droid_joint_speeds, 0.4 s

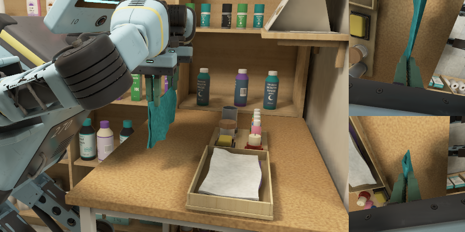R joints 143 27 -74 115 -65 100 4, 388 -66 191, 1 8 -100, -100 1 -1, 6. L joints 144 41 -75 121 -63 100 -5, 389 140 191, 1 -9 -100, -100 0 -1, 4. Torso joints 274. Base. Camera 620 -892 397, -20 94 -27, 98 22 2

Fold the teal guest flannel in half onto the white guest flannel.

[0.01, 0.43, 0.02, 0.07, -0.02, 0.12, -0.35, 0.94, 0.08, -0.49, -0.11, -0.35, -0.12, -0.09, 0.10, 0.99, -0.002, 0.000, 0.000, 0.000]
